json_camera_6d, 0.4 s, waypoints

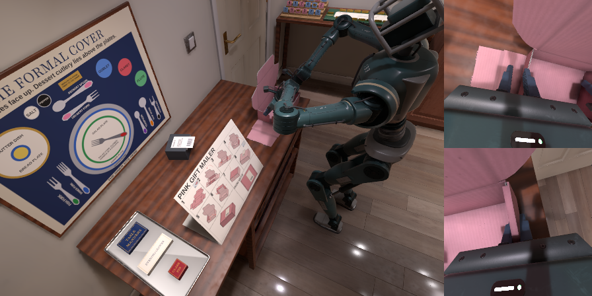R 362 -318 1474, -35 37 86, 50 -70 51, 9. L 235 -189 1270, -35 39 85, 49 -70 52, 22. Base. Camera 978, -11 -64 -76
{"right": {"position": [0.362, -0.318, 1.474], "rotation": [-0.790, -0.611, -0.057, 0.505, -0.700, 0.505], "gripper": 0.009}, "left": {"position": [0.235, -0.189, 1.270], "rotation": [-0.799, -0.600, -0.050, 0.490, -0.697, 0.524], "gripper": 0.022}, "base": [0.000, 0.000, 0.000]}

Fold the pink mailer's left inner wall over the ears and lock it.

{"right": {"position": [0.363, -0.317, 1.476], "rotation": [-0.787, -0.614, -0.065, 0.506, -0.701, 0.502], "gripper": 0.000}, "left": {"position": [0.211, -0.144, 1.247], "rotation": [-0.866, -0.373, 0.334, 0.499, -0.695, 0.517], "gripper": 0.022}, "base": [0.000, 0.000, 0.000]}
